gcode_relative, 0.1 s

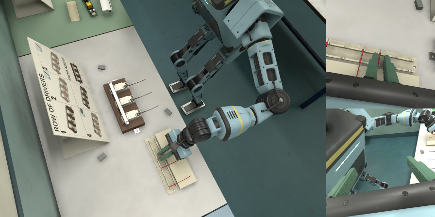R 367 -78 348, -44 82 -35, 89 44 -10, 110. L 588 524 40, 66 -3 -75, -5 -100 0, 13. Base. Camera 772 707 1005, -27 -34 -90, -88 46 9

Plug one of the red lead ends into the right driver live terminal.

T2 G91 G1 X0.1 Y0.7 Z-1.7
